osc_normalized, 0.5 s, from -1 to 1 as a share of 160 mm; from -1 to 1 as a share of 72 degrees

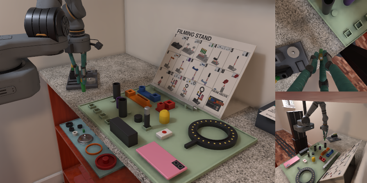R 383 168 959, 1 0 -100, 0 -100 0, 17. Camera -2 -810 1386, 52 74 -43, 82 -57 -1

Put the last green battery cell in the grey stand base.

[0.003, 0.001, 0.065, 0.000, 0.000, 0.000, 0.81]
